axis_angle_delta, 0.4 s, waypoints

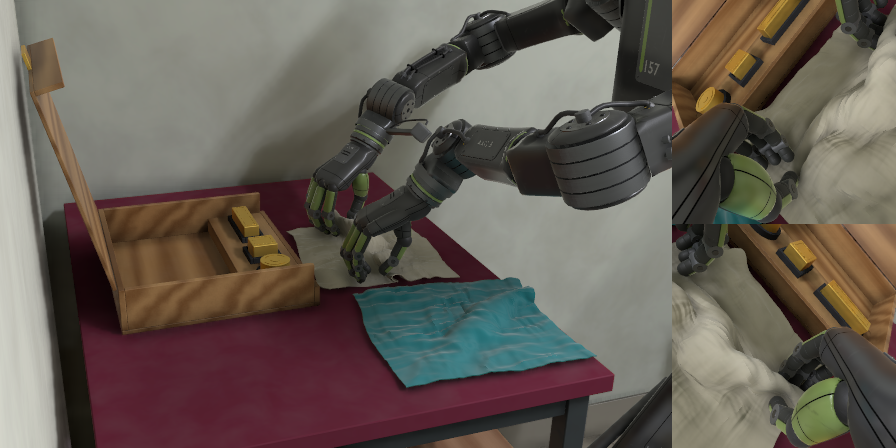R 472 -294 13, 1 1 -100, 94 35 2, 13, tips 16 39 120, 21 64 123, 4 69 123, -12 72 122, -28 74 110. L 465 -119 13, 2 -1 -100, -95 31 -2, 13, tips 16 -40 120, 21 -65 123, 4 -71 124, -12 -73 122, -28 -75 110. Base. Camera 832 965 546, -25 -89 -37, -96 26 1

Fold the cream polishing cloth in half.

right position: 0.2 -0.2 -0.2; rotation: -0.47 0.79 -0.41 0.3; gripper: 3.5; thumb: -0.1 -1.6 0.5; index: 0.0 0.6 0.3; middle: 0.0 0.0 0.2; ring: 0.0 -0.2 0.0; little: 0.1 -0.2 -0.1
left position: 0.1 0.1 -0.1; rotation: 0.40 0.90 0.18 0.3; gripper: 3.7; thumb: -0.1 1.9 0.5; index: 0.0 -0.5 0.3; middle: 0.0 0.2 0.2; ring: 0.0 0.3 0.0; little: 0.0 0.2 0.0
base: 0.0 0.0 0.0
